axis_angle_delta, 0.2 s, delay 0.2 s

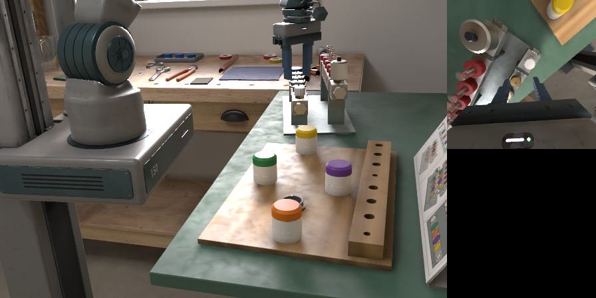R 407 334 139, 0 0 -100, -72 -69 0, 48. Base. Camera 483 -824 397, -21 91 -36, 98 21 -6

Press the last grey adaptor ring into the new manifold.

position: 0.5 -11.7 -0.4; rotation: -0.09 0.01 1.00 5.0
